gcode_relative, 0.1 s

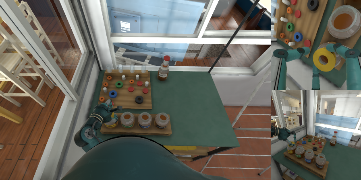R 433 83 165, 49 -21 -85, -78 32 -53, 53, tips 0 -25 149, 33 19 152, -36 21 152. Base. Head -8 55. Camera 104 -12 819, 57 -8 -82, -14 -99 0

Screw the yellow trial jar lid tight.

G91 G1 X0.1 Y-1.2 Z0.0 A0.0 B0.2 C-3.8 S37.7
